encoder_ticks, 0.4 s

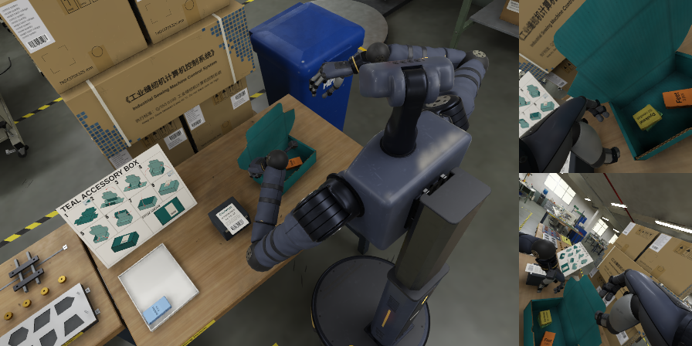R joints 56 71 -48 128 91 -37 -3, 470 -141 1181, 28 41 -87, 50 71 50, 25, tips 15 27 124, 24 67 125, 6 67 125, -10 40 66, -22 39 60. L joints 23 25 -42 117 4 -94 54, 492 127 920, 1 0 -100, -99 -16 -1, 57, tips 15 -11 124, 23 -82 125, 6 -83 125, -10 -40 66, -22 -39 59. Torso joints 780. Base. Camera -263 525 2047, 55 -28 -79, -60 -79 -14
2682,2857,1507,3509,3083,1626,2010,25,15,27,124,24,67,125,6,67,125,-10,40,66,-22,39,60,2307,2327,1569,3377,2091,982,2665,57,15,-11,124,23,-82,125,6,-83,125,-10,-40,66,-22,-39,59,780,0,0,2048

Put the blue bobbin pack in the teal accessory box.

2683,2857,1507,3510,3080,1626,2012,26,15,26,125,24,67,125,6,67,126,-10,40,66,-21,39,60,2188,2527,1681,3490,2203,1071,2654,57,15,-10,124,23,-82,125,6,-83,125,-10,-40,66,-21,-39,59,780,0,0,2048
